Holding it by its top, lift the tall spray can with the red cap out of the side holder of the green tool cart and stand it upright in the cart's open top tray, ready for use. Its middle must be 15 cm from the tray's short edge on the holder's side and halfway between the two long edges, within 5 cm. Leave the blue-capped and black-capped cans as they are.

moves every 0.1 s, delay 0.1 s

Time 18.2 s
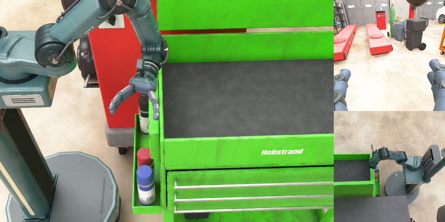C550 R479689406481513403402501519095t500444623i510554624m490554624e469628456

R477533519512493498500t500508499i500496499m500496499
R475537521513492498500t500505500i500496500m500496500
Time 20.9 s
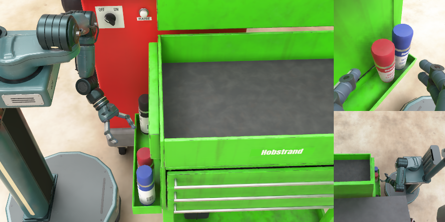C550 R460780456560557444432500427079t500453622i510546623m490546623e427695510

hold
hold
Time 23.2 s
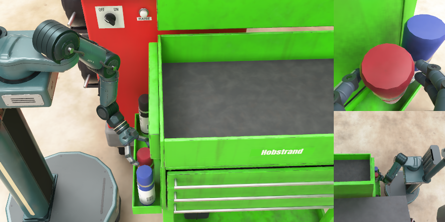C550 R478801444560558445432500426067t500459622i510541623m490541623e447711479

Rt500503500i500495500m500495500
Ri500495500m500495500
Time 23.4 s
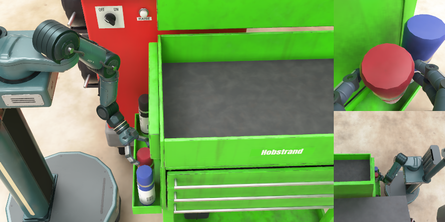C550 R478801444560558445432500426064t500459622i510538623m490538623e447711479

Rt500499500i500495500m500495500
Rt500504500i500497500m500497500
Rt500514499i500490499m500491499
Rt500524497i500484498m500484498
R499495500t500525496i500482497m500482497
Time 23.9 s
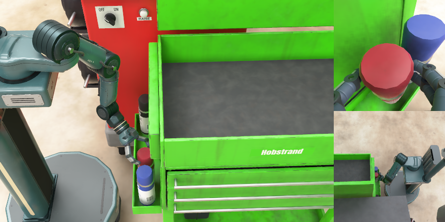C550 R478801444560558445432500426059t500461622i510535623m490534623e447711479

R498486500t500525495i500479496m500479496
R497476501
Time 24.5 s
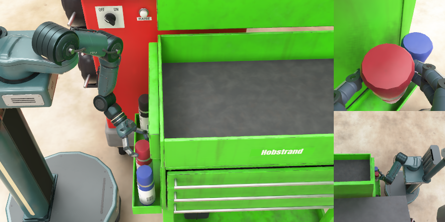C550 R476785445560558445432501426058t500462622i510534623m490534623e449695490

R488456502
R487459502
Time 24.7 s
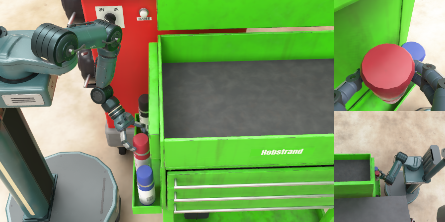C550 R475778446560558445432501426058t500462622i510534623m490534623e449691493

R488463501
R490470500
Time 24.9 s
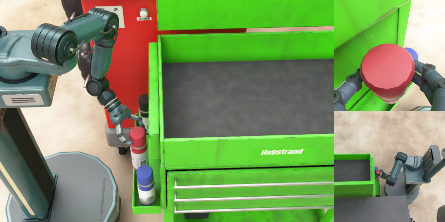C550 R472769447560558445433501426058t500462622i510534623m490534623e446683497

R493479500
R495488500
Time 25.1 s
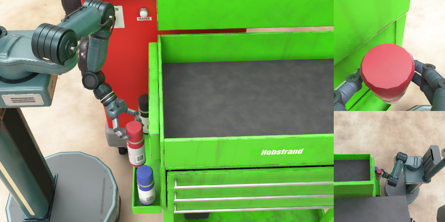C550 R470761447560558445432501426058t500462622i510534623m490534623e443676501

hold
R499498499
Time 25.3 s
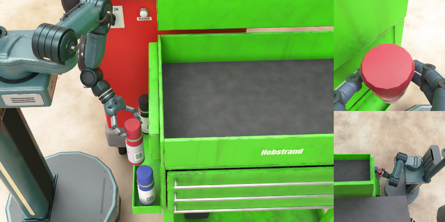C550 R469760447560558445432500426058t500462622i510534623m490534623e443675502

hold
hold
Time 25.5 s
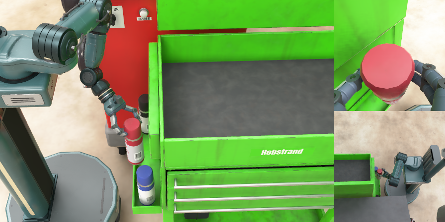C550 R469759447560558445432500426058t500462622i510534623m490534623e442675502

R499488501
R499475504
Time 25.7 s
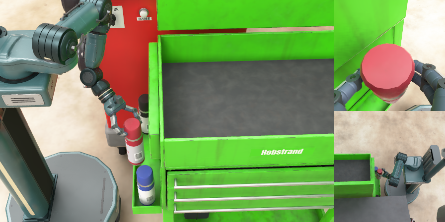C550 R469759447560558445432500426058t500462622i510534623m490534623e443675502

R499462507
R499453508
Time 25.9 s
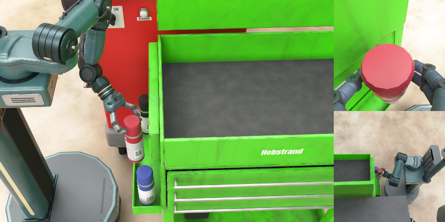C550 R469754448560558445432500426058t500462622i510534623m490534623e442670503

R499448508e495446497
R499447508e491440486
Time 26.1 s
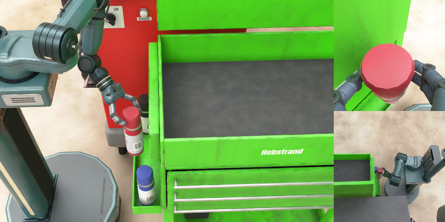C550 R469741451560558445432500426058t500462622i510534623m490534623e441652503

R499446509499500499500e486437473
R499446509e483438456
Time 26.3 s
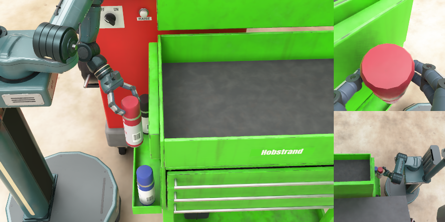C550 R469732452560558445432500426058t500462622i510534623m490534623e440645501

R499446509e483443446
R499446509e483450445
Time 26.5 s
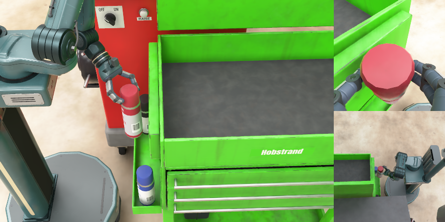C550 R469720454560558445432500426058t500462622i510534623m490534623e436631491

R499446509e484460447
R499446510e484470447
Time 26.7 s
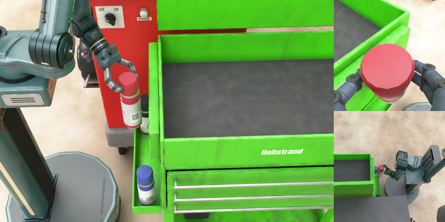C550 R469709456560558445432500426058t500462622i510534623m490534623e432619479

R499446510e486478452
R499446509e488484458
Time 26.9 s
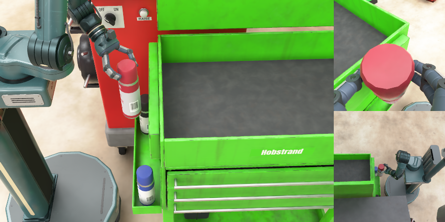C550 R469697459560558445432500426058t500462622i510534623m490534623e429612466

R503447509
R508448509500498500500
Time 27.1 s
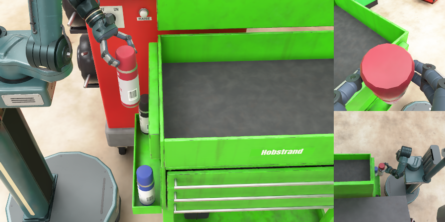C550 R469685461560558445432500426058t500462622i510534623m490534623e426608456

R521456509500494500500
R535466508499491499500
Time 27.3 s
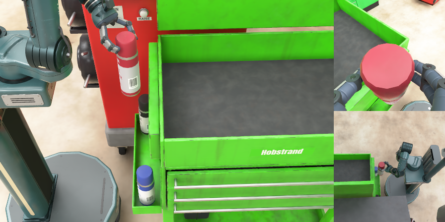C550 R470673463561558446433500426058t500462622i510534623m490534623e425606449

R545479506499489499500
R550491505500488499500
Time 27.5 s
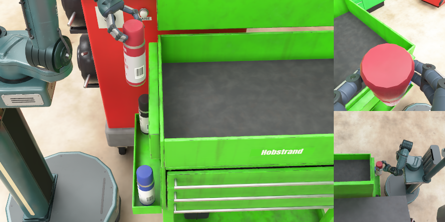C550 R478666465564558450438500421058t500462622i510534623m490534623e425605446

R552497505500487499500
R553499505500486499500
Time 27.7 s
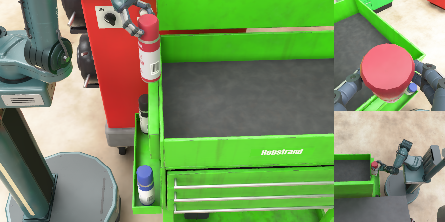C550 R489664467568558455445500417058t500462622i510534623m490534623e426606446

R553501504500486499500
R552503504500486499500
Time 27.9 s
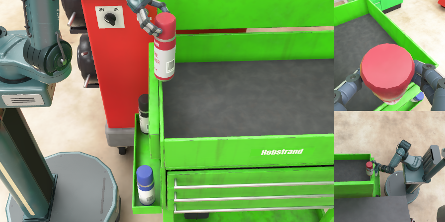C550 R502663468572558462453500412058t500462622i510534623m490534623e429607448

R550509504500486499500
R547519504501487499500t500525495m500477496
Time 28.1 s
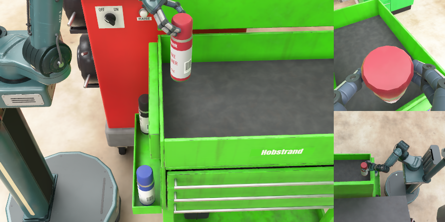C550 R514664469576558469462499407056t500463622i510531623m490535623e434608449

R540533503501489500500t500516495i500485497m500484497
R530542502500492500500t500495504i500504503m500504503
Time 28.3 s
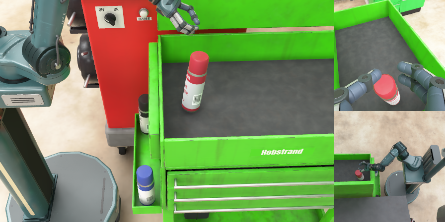C550 R527669471579557478473500404014t500486618i510515619m490514620e443612452

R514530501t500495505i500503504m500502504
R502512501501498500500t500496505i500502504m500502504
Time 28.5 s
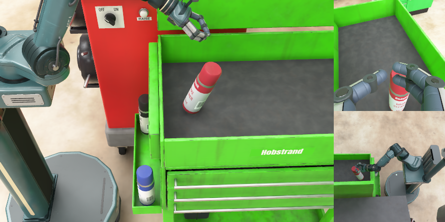C550 R532676471580557480477499403007t500489617i510511620m490511620e446614453

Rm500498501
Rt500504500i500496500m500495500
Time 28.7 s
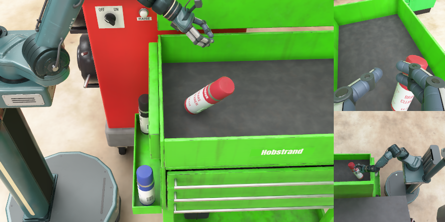C550 R533679471580557482478500402017t500484622i510516623m490515623e447615454

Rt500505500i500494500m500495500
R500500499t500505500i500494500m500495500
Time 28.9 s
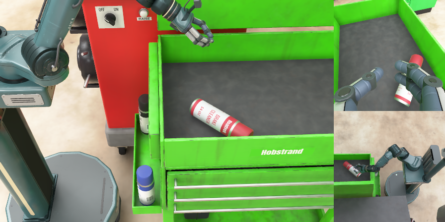C550 R533679471580557482478500402013t500485622i510513623m490513623e447615453

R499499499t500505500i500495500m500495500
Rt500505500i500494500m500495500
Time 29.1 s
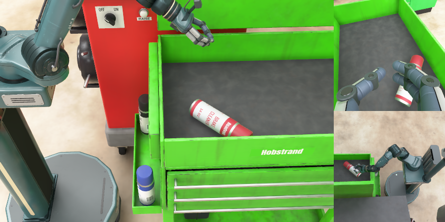C550 R533679471580557482478500402007t500489622i510510623m490510623e447615453

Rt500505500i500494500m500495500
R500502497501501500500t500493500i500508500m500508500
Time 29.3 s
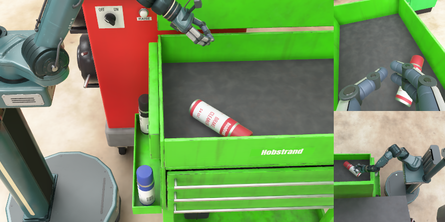C550 R533679471580557482478500402000t500492622i510506624m490506623e447615453

R504510491502503501500t500483500i500518500m500518500
R508519484503505502500t500475500i500524500m500525500
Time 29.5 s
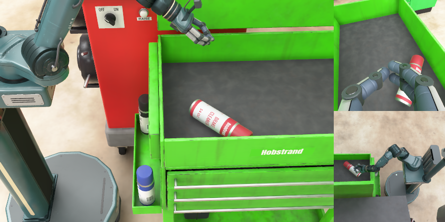C550 R533679471580557482478500403000t500492622i510506624m490506623e448616453

R512527478504507503500t500473500i500528500m500528500
R514533474505509503500t500475499i500527499m500526499
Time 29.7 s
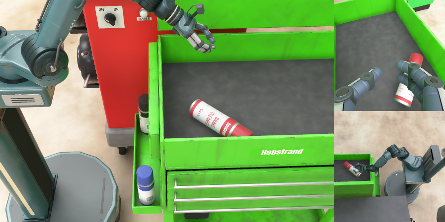C550 R535683468578559480474502403027t500478623i510520624m490520624e450617453

R515536471506510503500t500483499i500519499m500518499
R516538470507511503500
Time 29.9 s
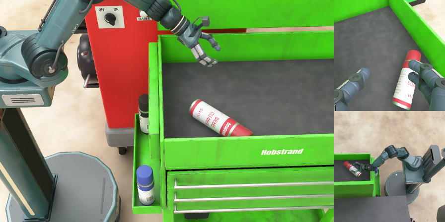C550 R539693461574563476466506406066t500459622i510540624m490540624e458624452

R516538471507511503500t500496500
R516538471506510503500
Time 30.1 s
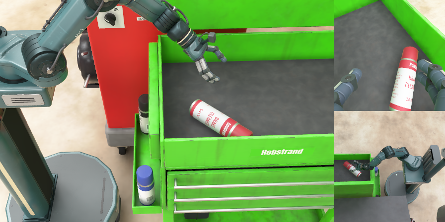C550 R542700456571565474459508409076t500454622i510545623m490544623e461626452

R516538471506510503500
R515536471506511503500
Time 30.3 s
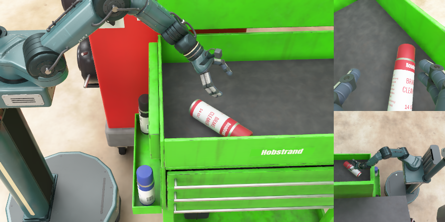C550 R546709450568568472452511413078t500453622i510546623m490546623e466632450

R514533474506510502500
R511528478505508501500
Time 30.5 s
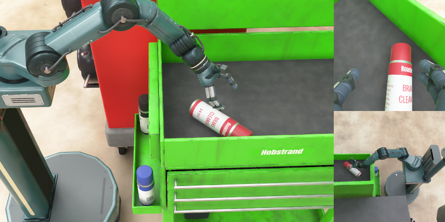C550 R550717443563571469444514418079t500453622i510546623m490546623e472639449

R508519484503506501500
R504511491502503501500
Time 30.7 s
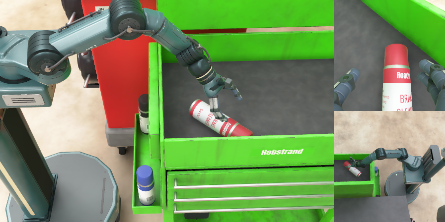C550 R553724438560573468439517422079t500453622i510546623m490546623e476644447

R501505496501501500500
hold
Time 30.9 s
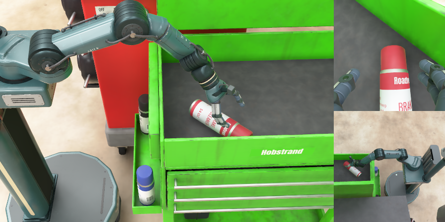C550 R554727436559574468437517424079t500453622i510546623m490546623e478647447

hold
hold
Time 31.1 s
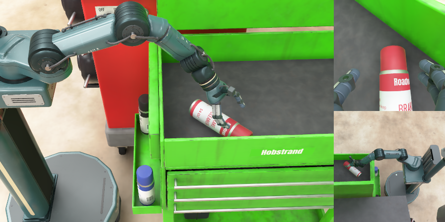C550 R554727436559574468437518425079t500453622i510546623m490546623e478647447

hold
R502509498
R506520496
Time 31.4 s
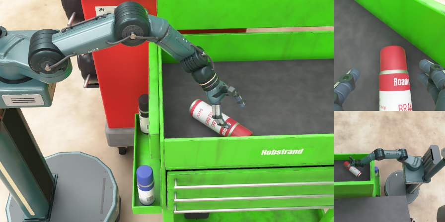C550 R554727436559574468437517425079t500453622i510546623m490546623e478647447

R508527495500501500500
R509529495
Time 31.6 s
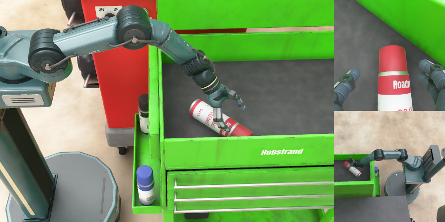C550 R556732435559574468437517425079t500453622i510546623m490546623e479652447

R509527494
R507524495
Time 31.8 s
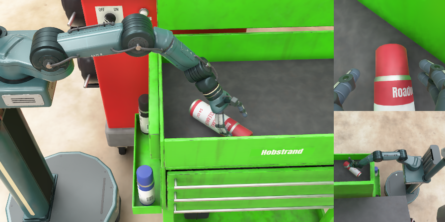C550 R558738434558574467436517425079t500453622i510546623m490546623e481659447

R505520495
R504515496
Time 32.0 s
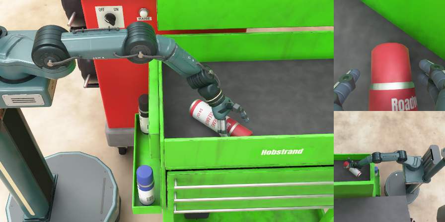C550 R561745433558574467436517425079t500453622i510546623m490546623e483668447

R502508498
hold
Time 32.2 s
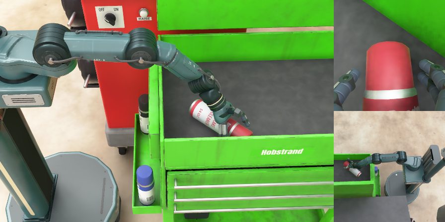C550 R562748432558574467436517425079t500453622i510546623m490546623e483671448

hold
hold
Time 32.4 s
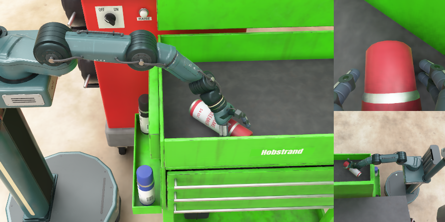C550 R562749432558574467436517425079t500453622i510546623m490546623e483671448

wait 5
Rt500507500i500495500m500494500
hold
Rt500505500i500495500
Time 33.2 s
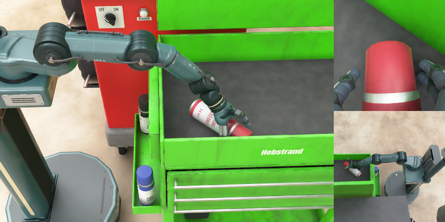C550 R562748432558574467436517425077t500454622i510545623m490545623e483671448

Ri500495500m500494500
Ri500495500m500495500
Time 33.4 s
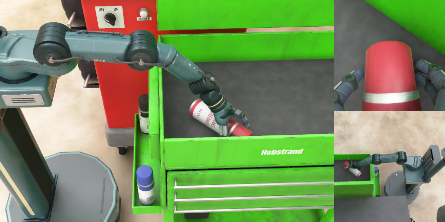C550 R562748432558574467436517425068t500458622i510542623m490541623e483671448

Rt500501500i500495500m500495500
Rt500498500i500495500m500495500
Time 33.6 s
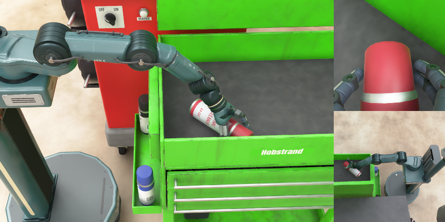C550 R562748432558574467436517425065t500458622i510538623m490537623e483671448

Ri500495500m500495500
Ri500495500m500495500
R498499500i500495500m500500501
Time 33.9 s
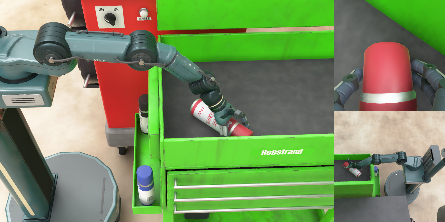C550 R562749432558574467436517425063t500457622i510534623m490534623e483671448

Ri500495500m500501500
Rt500506500i500498500m500498500
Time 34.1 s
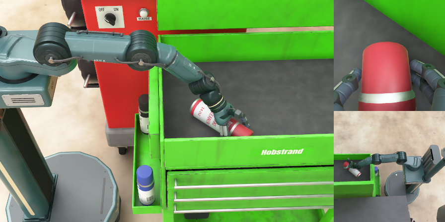C550 R562749432558574467436517425063t500456622i510533623m490533623e483671448

Rt500511500i500496499m500494499
Rt500514500i500493499m500491499
R497494500500499500500i500491499
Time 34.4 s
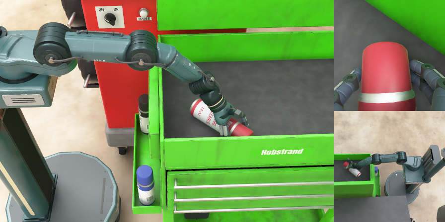C550 R562749432558574467436517425060t500458622i510533623m490533623e483671448

R494484501500498499500t500512499i500489499m500490499
R492474503499498498500
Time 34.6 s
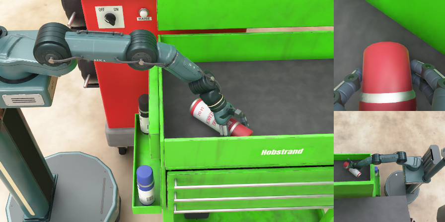C550 R562748432558574467436517425059t500459622i510533623m490533623e483670448

R490468505498497498500e491472495
R488466507498496499500
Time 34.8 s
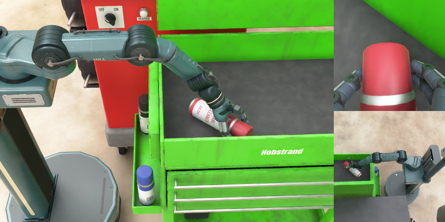C550 R560743433560573468438517424059t500460622i510533623m490533623e482664447

R486467509498497499500
R485469512498497499500
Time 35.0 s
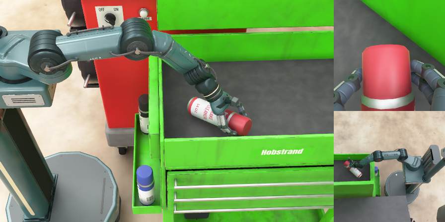C550 R557734435562572468441517421059t500459622i510533623m490533624e478654446

R484470513498497499500
R482472513497498499500
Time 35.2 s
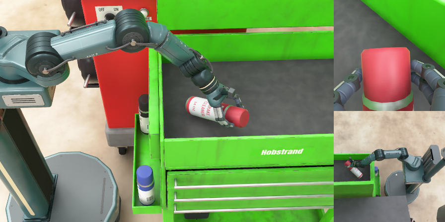C550 R555729437563571469442516420059t500459622i510533623m490533624e476651446

R481474514497498499500
R480475516497498500500
